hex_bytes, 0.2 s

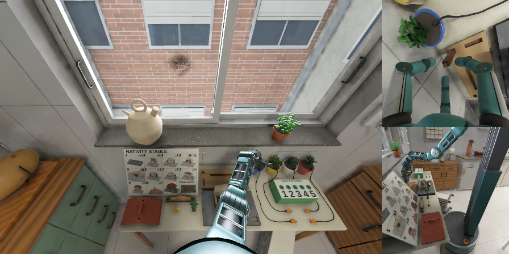R 343 769 491, 10 95 29, -84 24 -49, 46, tips 0 -31 152, 27 15 152, -27 16 152. Base. Head 25 43. Camera 903, 0 68 73, 100 0 0

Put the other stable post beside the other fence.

7F280B8C9800800800BE780082B8017CF7E780182B7EB801800800800800800
